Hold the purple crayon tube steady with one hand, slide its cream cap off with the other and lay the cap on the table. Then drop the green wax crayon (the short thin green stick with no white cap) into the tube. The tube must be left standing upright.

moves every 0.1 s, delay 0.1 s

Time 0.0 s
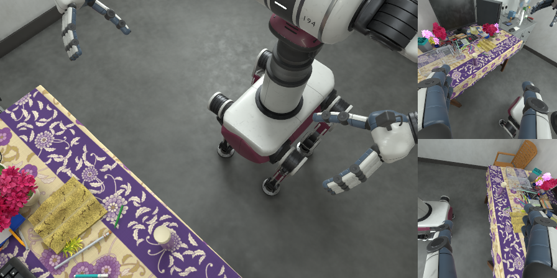C563 R434658399545563437434476429126t500425645i523574647m500574647r477574647e442616507 L559653322416554497495499600126t500576645i523426647m500426647r477426647e675657346

hold
R500503500 L500502500
R499508499e499503498 L499507499e498508499
R499515499501500499500e498508498 L499514499501500499500e496517497
R499520498e497514498 L499520498e496523498
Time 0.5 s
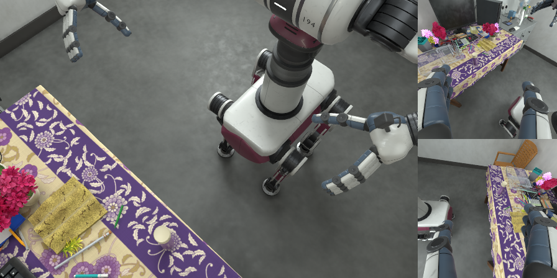C563 R434662399545563437433477429126t500425645i523574647m500574647r477574647e441618506 L559656322417555497495499600126t500576645i523426647m500426647r477426647e674661346

R499524499e496518499 L498524498e496527499
R499525500e495520500 L499525499e496529499
R499524499500500499500e495523500 L499523500e495529499
R499524499501500499500e494526501 L499523500501500499500e494530498
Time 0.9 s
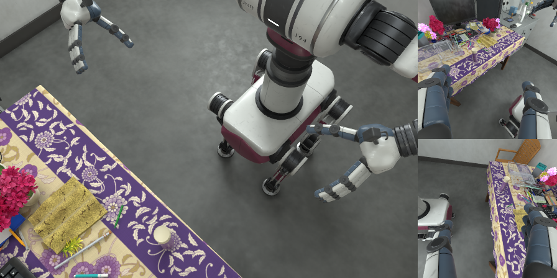C563 R433673398546563437433478429126t500425645i523574647m500574647r477574647e439626506 L558667321417555497495498600126t500576645i523426647m500426647r477426647e673673346

R500520499e494524502 L499519499e495526497
R501516500e494527502 L500517500e495524499
R501517500e492535503 L500518500e495525499
R500521499e490544504 L499520499e495528499
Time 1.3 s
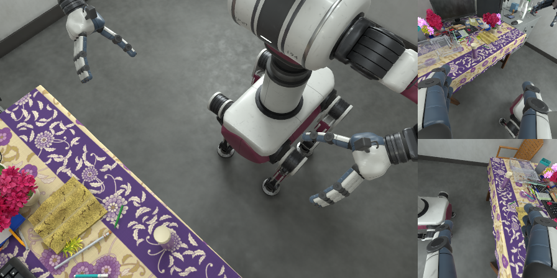C563 R433682398546564438433479429126t500425645i523574647m500574647r477574647e436639507 L558675321417556497495497600126t500576645i523426647m500426647r477426647e670684345

R499522499e489550503 L499521499e494530499
R500522500e490552503 L499524499501500500500e493532499
R500521501e491549502 L497529498502500498500e492529497
R500520500e493543500 L495534495504501497500e493522495
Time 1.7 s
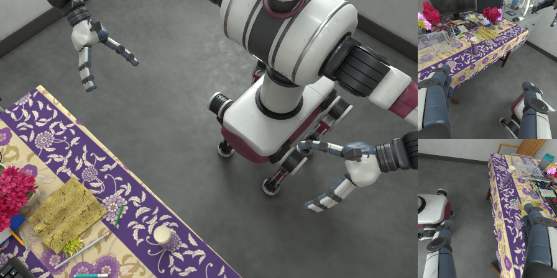C563 R433692398546564438433479429126t500425645i523574647m500574647r477574647e432661509 L557687321418557498495496600126t500576645i523426647m500426647r477426647e667697344

R500520500e493541499 L493539492505501495500e494517494
R501519501e494541499 L492542491506500494500e493517492
R500519501e495539500 L492542491506500494500e493517492
R501518501e496536499 L493541493506500495500e493516493
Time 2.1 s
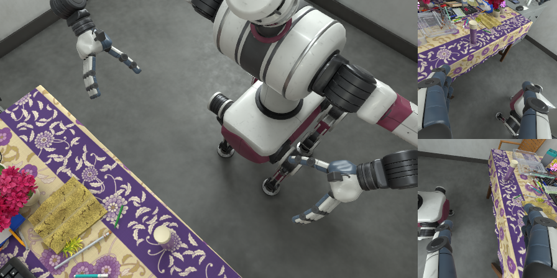C563 R433700398546564438433479429126t500425645i523574647m500574647r477574647e430679509 L554704317423563504495488599126t500576645i523426647m500426647r477426647e664705341

R501517501499500500500e497534499 L494539494506500495500e494516493
R501513501499499501500e498531500 L496531495505500496500e494516494
R502508501499499501500e498524499 L498521497503500497500e495514495
R502503501499500500500 L499511499
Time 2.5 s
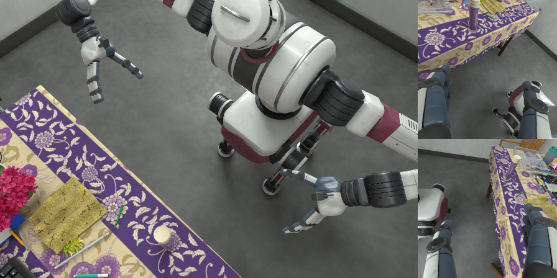C563 R433706398545563437433477429126t500425645i523574647m500574647r477574647e428692508 L552718315427567508494481598126t500576645i523426647m500426647r477426647e662712339

R501499501499500500500
hold
hold
hold
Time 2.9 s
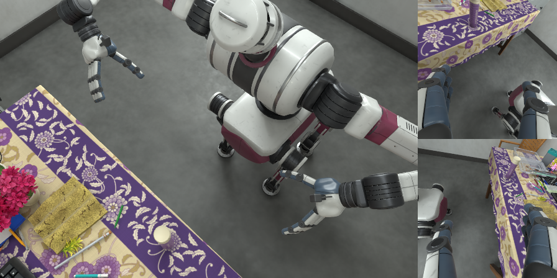C563 R434706399545563437433476429126t500425645i523574647m500574647r477574647e429693509 L552719315427568509494481598126t500576645i523426647m500426647r477426647e662712339

hold
Ri500503499r500503499 L500500500
Ri500511495r500511495
R500501500i500517491r500517491
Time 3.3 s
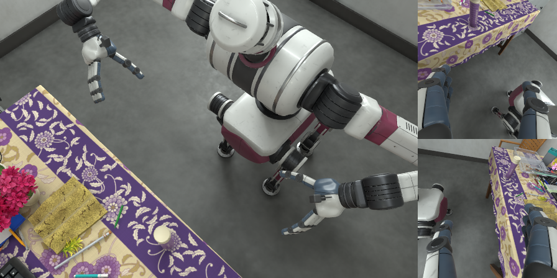C563 R434706399545563437433476429126t500425645i523577645m500574647r477577645e429693509 L552719315427568509494481598126t500576645i523426647m500426647r477426647e662712338

Ri500521487r500521487
Ri500516489r500516489
Ri500511492r500511492
Ri500507495r500507495
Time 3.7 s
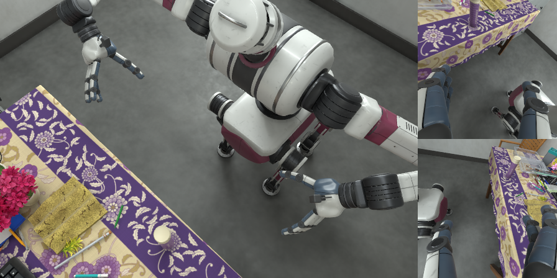C563 R434706399545563437433476429126t500424645i523599632m500574647r477599632e429693509 L552719315427568509494481598126t500576645i523426647m500426647r477426647e662712338

hold
Ri500502498r500502498
Le502494501
Ri500501499r500501499 Le504485504
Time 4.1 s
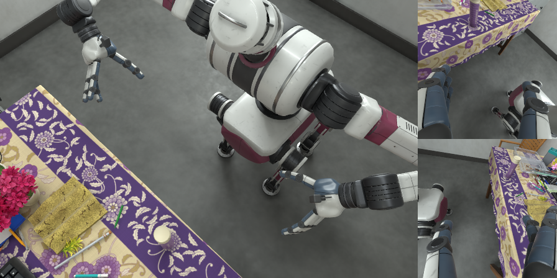C563 R434706399545563437433476429126t500424645i523600631m500574647r477600631e429693509 L552719315427568509494481598126t500576645i523426647m500426647r477426647e662711339

Ri500502498r500502498 Le505480505
Le506478506
Ri500504496r500504496 Le505478506
Ri500504496r500504496 Le504476506
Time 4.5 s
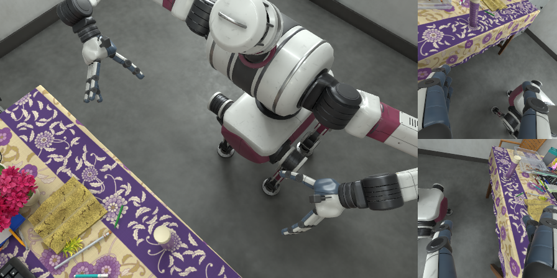C563 R434706399545563437433476429126t500424645i523599632m500574647r477599632e429693509 L552719315427568509494481598126t500576645i523426647m500426647r477426647e665702341

Ri500503498r500503498 Le505477507
Le503478506
Ri500503497r500503497 Le502477506
Le501476506
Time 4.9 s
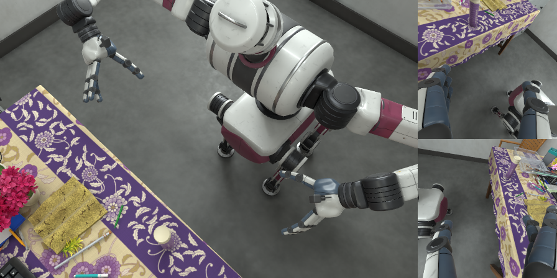C563 R434706399545563437433476429126t500424645i523601630m500574647r477601630e429693509 L552719315427568509494481598126t500576645i523426647m500426647r477426647e666692344

Le501476506
Le500475506
Le498474506
R501501495t500507500m500493500 L497501498t500492500i500508500m500508500r500508500e497480501
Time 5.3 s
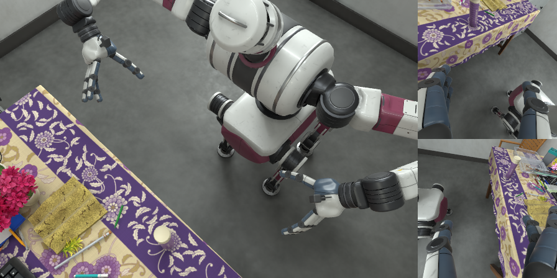C563 R434706399545563437433476429126t500424645i523603629m500574647r477603629e429693509 L552719315427568509494481598126t500576645i523426647m500426647r477426647e666681346

R505501486501502500500t500512500m500488500 L490502493499502502500t500488500i500512500m500512500r500512500e495493489
R510501473502505499500t500511500m500489500 L482503488498504505500t500489500i500511500m500511500r500511500e491505477
R514502461502507498500t500509499m500490499e484486477 L473505484498505507500t500491499i500511499m500511499r500511499e487513466
R516503454502508498500t500507499m500489499e481487469 L468505481498505508500t500493500i500511500m500511500r500511500e483515462
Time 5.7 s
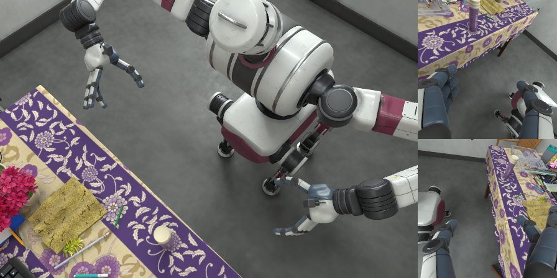C563 R438706388542564436429479433106t500437645i523603629m500560647r477603629e424688502 L545720310423563511500483599106t500563645i523440647m500440647r477440647e662682337

R518503451502509498500t500506500m500489500e480488463 L466505479497505509500t500494500i500511500m500511500r500511500e479516462
R518502451501509498500t500506500m500488500 L466506478497506509500t500493500i500512500m500512500r500512500e479517464
R518502451501509498500t500507500m500489500 L466506478497506509500t500493500i500512500m500512500r500512500
R518502451502509498500t500508500m500495500 L466506479497506509500t500492499i500505500m500505500r500505500
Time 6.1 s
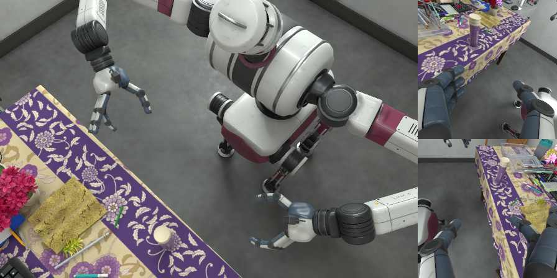C563 R445708367535565433420483442085t500443645i523603629m500546647r477603629e416681484 L530722301417554516511487599084t500556646i523454647m500454647r477454647e652689320

R518502450502509498500t500509500m500496500 L466506480497506510500t500491499i500505500m500505500r500505500
R518502450501509498500t500509500 L465506480497505510500t500490500i500504500m500504500r500504500
R517502451501509498500t500503500m500499500e497480448 L465507480497505510500t500490500
R517502451502509498500t500505500i500498502m500487499r500498502e501481445 L464508482498505510500t500494500i500504500m500504500r500504500
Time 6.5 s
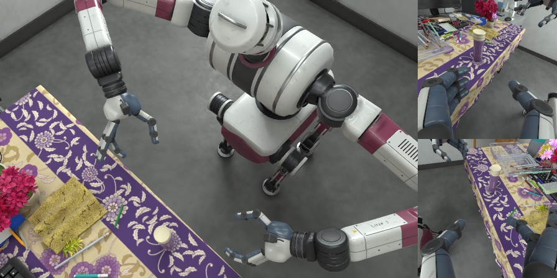C563 R453709346529566431413488452074t500452645i523603629m500543647r477603629e413671462 L515725292412542522522494597069t500546645i523459647m500459647r477459647e640697308

R517503450502509498500t500500499i500500501m500499500r500500501 L464510485499504511500t500500499i500501500m500501500r500501500
R518502450501509498500t500503499 L464513489500503512500t500497500i500502500m500502500r500502500e470527484
R518502451501509498500t500503500 L465516494501502513500t500498500i500499500m500499500r500499500e472536489
R517502452502509499500t500503500 L467519500502501513500e474542494
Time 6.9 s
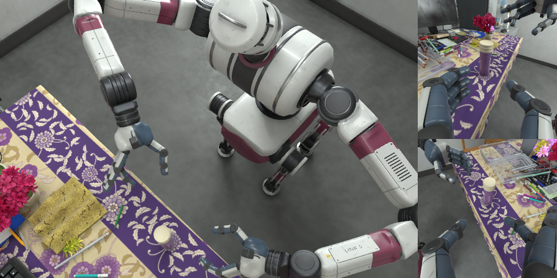C563 R462710324522568430408492463069t500454645i523602630m500541647r477602630e418663438 L499730287407526527528499596065t500543645i523461647m500461647r477461647e627709300

R515502454502509499500i500501499r500501499 L471519505503500513500m500499500r500499500e477546500
R513501461501507499500 L476516506503500512500e480546506
R509500474500505499500t500501500 L483512506502500509500e484540509
R504500485i500502498r500502498 L489509504502499505500e490528508
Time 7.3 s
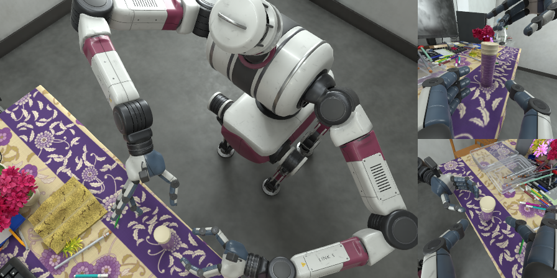C563 R467711308516570430404495472068t500456645i523601631m500542647r477601631e425660421 L488736289405509529529500596064t500542645i523460647m500460647r477460647e618727301

R501500494 L495504502501499502500e496513505
R500500499500501500500
hold
L500501500
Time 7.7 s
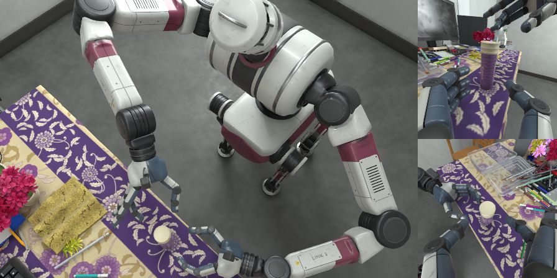C563 R468710307516570430404495473068t500456645i523601631m500542647r477601631e426659420 L487737290404507528528500596064t500542645i523460647m500460647r477460647e616731302

R500504495 L495501501
R502511487 L484501505
R503517481 L476502507
R502518481 L474502507
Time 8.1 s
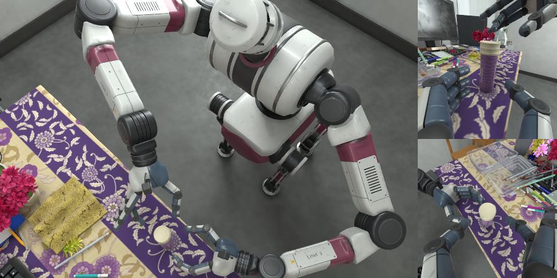C563 R469715302516570430404495473068t500456645i523601631m500542647r477601631e428661415 L481738291404507529529500596064t500542645i523460647m500460647r477460647e611733301

R502515483 L478501506
R502512486e503512487 L482501506
R502509490e502509491 L487501504
R500505496 L494501501500500500500
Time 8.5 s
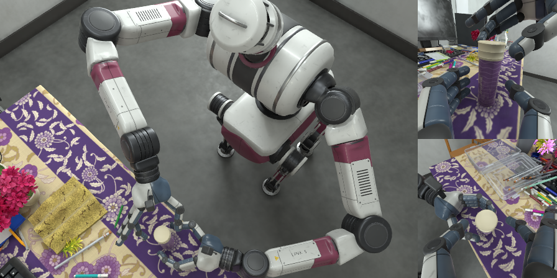C563 R470721296516570430404495473068t500456645i523601631m500542647r477601631e430665409 L472739294404507528529500596064t500542645i523460647m500460647r477460647e604734300

L499499500
hold
R500500500 L500500500
Rt500508500i500502498m500492500r500502498 Lt500492500i500508500m500508500r500508500
Rt500512500m500488500 Lt500488500i500512500m500512500r500512500
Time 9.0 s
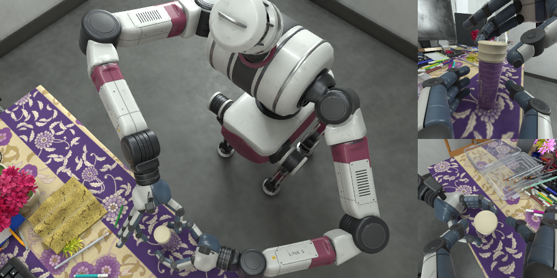C563 R469721296516570430404495473068t500456645i523601631m500541647r477601631e430665409 L472738294404507529529500596064t500542645i523460647m500460647r477460647e604734300

Rt500512500m500488500 Lt500488500i500512500m500512500r500512500
Rt500512500i500502498m500488500r500502498 Lt500488500i500512500m500512500r500512500
Rt500512500m500488500 Lt500488500i500512500m500512500r500512500
Rt500512500m500489500 Lt500488500i500512500m500512500r500512500
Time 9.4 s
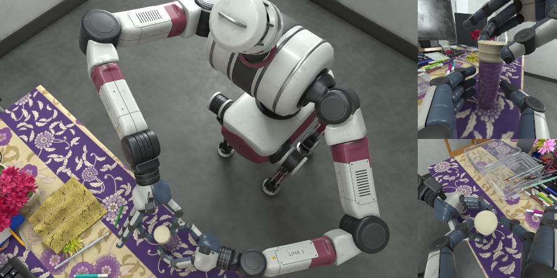C563 R470721296516570430404495473041t500469645i523600631m500527647r477600631e430665409 L472738294404507529529500596037t500529645i523474647m500475647r477475647e604734300

Rt500504499i500502498m500493498r500502498 Lt500496499i500501499m500501499r500501499
Rt500515494i500499500m500474489r500499500 Lt500484494i500506497m500506497r500506497
Rt500526489i500497503m500458478r500497503 Lt500472487i500512494m500512494r500512494
Rt500531486i500495504m500456475r500495504 Lt500470485i500515494m500516494r500516494
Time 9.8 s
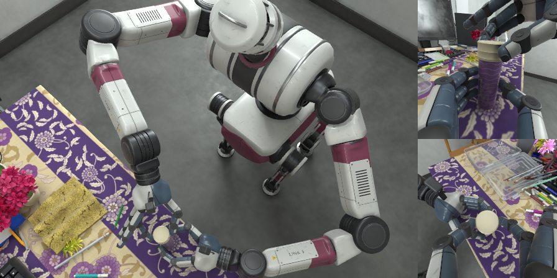C563 R470721296516570430404495473037t500471645i523598633m500525647r477598633e430666409 L472738294404507529529500596032t500526645i523477647m500477647r477477647e604734300

R500498500t500532486i500495504m500455475r500495504 Lt500469485i500517494m500518494r500518494
R500495500i500495504r500495504 Lt500470487i500517495
R500490500t500531487i500495503r500495503
R500486500
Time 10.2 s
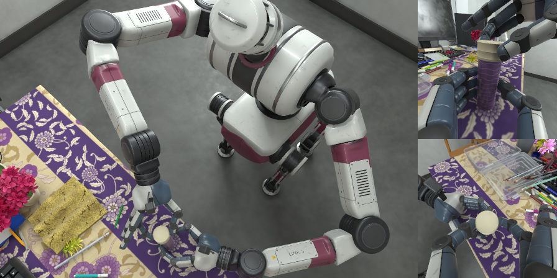C563 R470720296515570430404495474035t500472644i523592638m500525646r477592638e430665409 L472738294404507528528500596030t500525644i523477646m500477646r477477646e604734300

R500481500i500497502r500497502
R500482501i500494503r500494503
R500485501
R500492500
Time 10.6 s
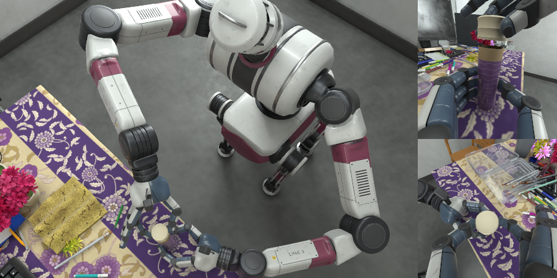C563 R470712296515569430404495473035t500472644i523586641m500525646r477586641e431662410 L472738294404507528529500596030t500525644i523477646m500477646r477477646e604734300

Ri500495502r500495502
Ri500495502r500495502
hold
R496501506t500527490i500497502m500460481r500497502 Lt500475490i500515496m500515496r500515496
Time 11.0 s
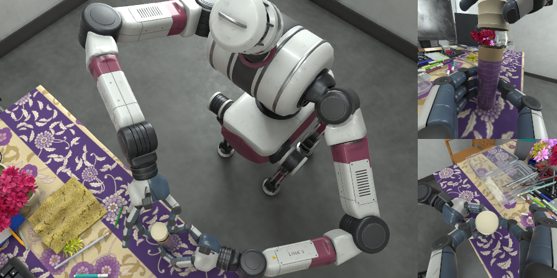C563 R470711296516570430404495473035t500472644i523579644m500525646r477579644e431661410 L472738294404507529529500596030t500525644i523477646m500477646r477477646e604734300

R488502517500502500500t500523492m500466485r500498501e490499516 Lt500479492i500513496m500513496r500513496
R481508526500503501500t500520494m500469488e486500523 Lt500481494i500512497m500512497r500512497
R477522530501504502500t500518494i500499500m500472489e485502526 Lt500483494i500511497m500511497r500511497
R477533531502505502500t500517495m500474490e486505524 Lt500484495i500510497m500510497r500510497
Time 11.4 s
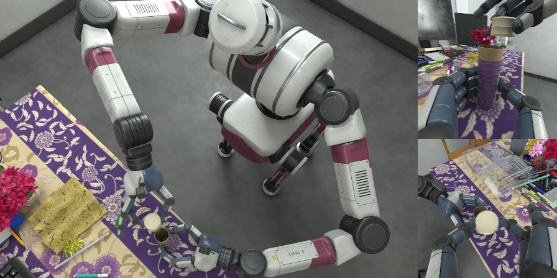C563 R462716305511570429403493477036t500472645i523578645m500525647r477577645e425661419 L472738293404507528529500596031t500525645i523477646m500477646r477477646e604734300

R479539529502505502500t500516496m500475491e487511519 Lt500485495i500509498m500509498r500509498
R480541526502505502500t500515496m500476492 Lt500486496
R481541525502505502500m500477492 Li500508498
R484537522502504502500t500515496
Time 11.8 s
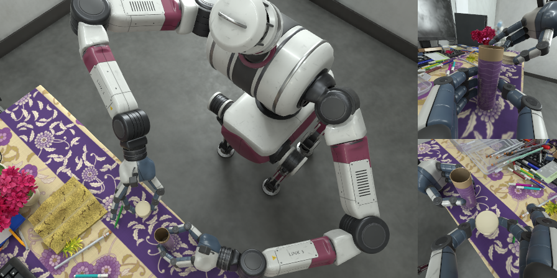C563 R453733317504572431402491485036t500471645i523577645m500525647r477577645e420667427 L472738294404507529529500596031t500526645i523477647m500477647r477477647e604734300

R489529515t500514496m500478492 Lt500486496m500508498r500508498
R495522508501501500500 Lt500487496
R498518503501501500500
R499514501
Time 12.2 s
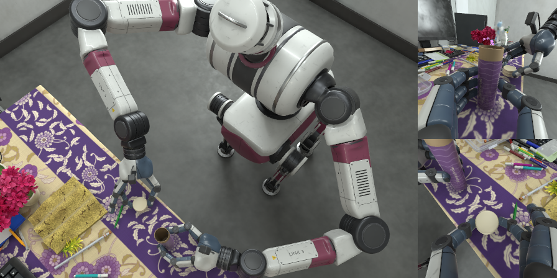C563 R449744321502573431401490487037t500471645i523577645m500525647r477577645e417673429 L472738294404507529529500596031t500526645i523477647m500477647r477477647e604734300

R500507500
hold
hold
R500500500
Rt500511497i500501500m500481494r500501499
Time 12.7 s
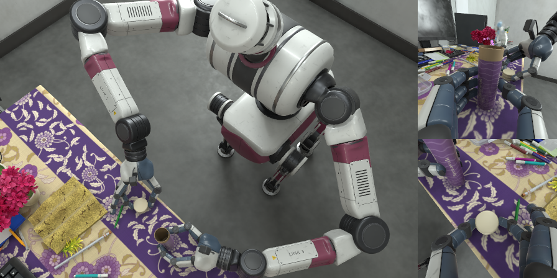C563 R449746321501573432401490487037t500471645i523578645m500525647r477577645e417674428 L472738294404507529529500596031t500526645i523477647m500477647r477477647e604734300

Rt500501502i500507497m500495501r500507496
Rt500477506i500516491m500515504r500516491
Rt500460502i500517490m500537502r500516491
Rt500459498i500516490m500543499r500518488
Rt500470495i500512491r500512491
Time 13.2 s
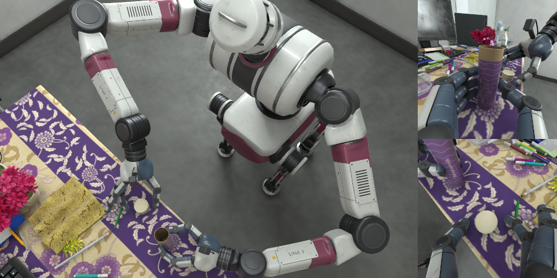C563 R449745322502573432401490487097t500441650i523596635m500556651r477595635e417674428 L472738294404507529529500596031t500526645i523477647m500477647r477477647e604734300

Rt500482495m500518496
hold
Rr500502499
R499494499501501500500t500506499m500493499 Lt500493498i500504499m500504499r500504499
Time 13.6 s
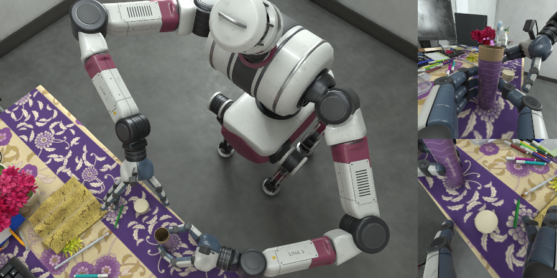C563 R449746321502573432401490487126t500425645i523602630m500573647r477602629e417674428 L472738294404507529529500596031t500526645i523477647m500477647r477477647e604734300

R497482498503502500500t500511500m500489500 Lt500499500i500501500m500501500r500501500
R494476496507504499500t500511499m500489499 Lt500501500i500499500m500499500r500499500
R491478494511506499500t500509499m500489499 Lt500502500i500497500m500497500r500497500
R490484492514507499500t500508500m500489500 Lt500503500i500496500m500496500r500496500
